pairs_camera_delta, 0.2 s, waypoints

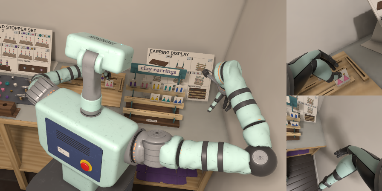R 289 51 1015, -34 79 51, 79 -6 61, 81, tips 13 -10 103, 18 89 104, 3 90 105. L -210 -111 1615, 33 66 68, -3 72 -69, 15, tips 12 -26 104, 18 -53 105, 4 -53 105. Base. Camera 1089, 11 -75 -65

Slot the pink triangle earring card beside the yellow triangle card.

R: position x=+0 y=+0 z=-1 rotation rx=+0.0 ry=-0.3 rz=-0.5 | L: position x=+1 y=-1 z=+4 rotation rx=+0.3 ry=-0.2 rz=+0.0 grip=+1 thumb thumb_x=+1 thumb_y=+1 thumb_z=+0 index index_x=+0 index_y=+0 index_z=+0 middle middle_x=+0 middle_y=+1 middle_z=+0 | base forward=+0 left=-1 turn_left=+0.0
